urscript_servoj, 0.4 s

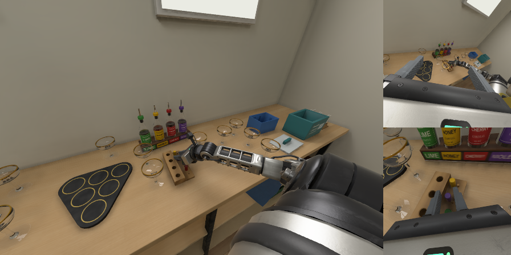R joints 3 54 -20 101 -140 30 14, 519 -335 45, 80 19 -57, 23 -97 0, 29. L joints 116 84 -60 112 -45 68 3, 343 237 568, 52 -78 -33, -78 -60 19, 110. Torso joints 482. Base. Head -42 32. Camera 107 -60 527, 63 -56 -53, -67 -75 0
servoj([0.0605, 0.9346, -0.3406, 1.7550, -2.4436, 0.5197, 0.2366]) # right
rq_move(187) # right
servoj([2.0176, 1.4636, -1.0458, 1.9611, -0.7913, 1.1921, 0.0458]) # left
rq_move(0) # left
set_torso([0.482])
set_base([0.000, 0.000, 0.0000])
set_head([-0.7285, 0.5617])

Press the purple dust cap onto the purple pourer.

rq_move(255) # right
set_base([0.000, 0.000, 0.0001])
set_head([-0.7304, 0.5610])
